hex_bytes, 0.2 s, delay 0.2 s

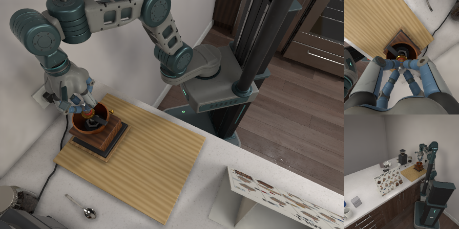R -268 560 362, 0 100 1, -88 0 48, 20, tips 0 -19 157, 19 0 157, 0 19 157, -20 0 157. Base. Camera 1699, 0 87 50, 100 -1 0

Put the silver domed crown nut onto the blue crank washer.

80B8038008017FBCF6F808008008008008008008008008007FE80080C800800800
